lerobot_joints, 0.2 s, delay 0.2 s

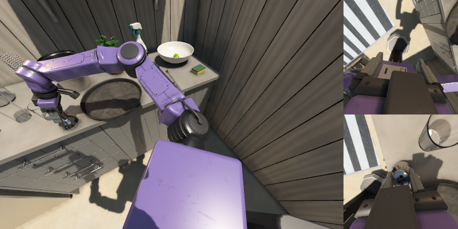R joints 116 38 58 72 99 75 143, 659 -235 76, 26 22 -94, 65 -76 0, 45. L joints 148 12 81 77 95 135 -162, 359 -5 360, 0 0 -100, 0 -100 0, 94. Torso joints 703. Camera 70 -72 501, 16 -58 -79, -96 -27 0
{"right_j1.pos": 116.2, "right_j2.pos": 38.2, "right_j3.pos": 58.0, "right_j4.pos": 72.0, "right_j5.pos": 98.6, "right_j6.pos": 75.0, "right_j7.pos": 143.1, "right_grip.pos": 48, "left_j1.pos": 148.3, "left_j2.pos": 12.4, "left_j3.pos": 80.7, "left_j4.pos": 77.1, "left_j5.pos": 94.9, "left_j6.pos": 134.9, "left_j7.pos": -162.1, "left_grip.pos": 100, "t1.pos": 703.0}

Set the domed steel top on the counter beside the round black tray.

{"right_j1.pos": 116.2, "right_j2.pos": 38.2, "right_j3.pos": 57.9, "right_j4.pos": 72.0, "right_j5.pos": 98.5, "right_j6.pos": 74.9, "right_j7.pos": 143.2, "right_grip.pos": 99, "left_j1.pos": 148.3, "left_j2.pos": 12.4, "left_j3.pos": 80.7, "left_j4.pos": 77.0, "left_j5.pos": 94.9, "left_j6.pos": 134.9, "left_j7.pos": -162.1, "left_grip.pos": 100, "t1.pos": 702.8}
